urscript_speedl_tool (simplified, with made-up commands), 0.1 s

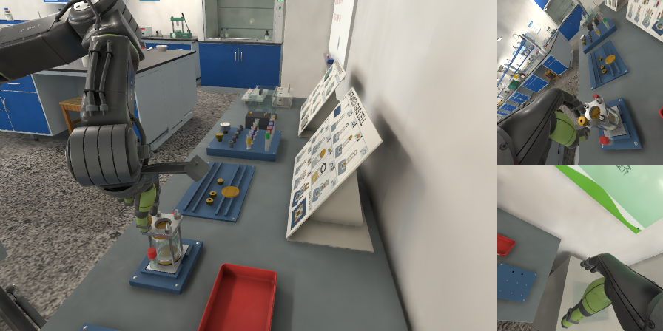R -298 44 41, 0 100 0, 90 0 -44, 96, tips 15 -12 123, 21 106 124, 4 106 125, -13 107 122, -28 104 102. L -179 331 408, -12 99 7, 12 9 -99, 26, tips 14 -26 124, 24 -68 125, 7 -67 125, -10 -40 63, -22 -40 56. Base. Camera 467, 1 48 88, 100 -1 0

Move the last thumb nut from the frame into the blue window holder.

right: speedl(in_tool([0.000, 0.000, 0.000, 0.00, 0.00, 0.00]), a=5)
right: rq_move(0)
right: set_thumb([0.000, 0.000, 0.000])
right: set_index([0.000, 0.000, 0.000])
right: set_middle([0.000, 0.000, 0.000])
right: set_ring([0.000, 0.000, 0.000])
right: set_little([0.000, 0.000, 0.000])
left: speedl(in_tool([-0.009, 0.005, -0.019, 0.13, 0.10, 1.17]), a=5)
left: rq_move(186)
left: set_thumb([0.000, 0.000, 0.000])
left: set_index([0.000, 0.000, 0.000])
left: set_middle([0.000, 0.000, 0.000])
left: set_ring([0.000, 0.001, 0.011])
left: set_little([0.000, 0.000, 0.000])
set_base([0.000, 0.000, 0.00])
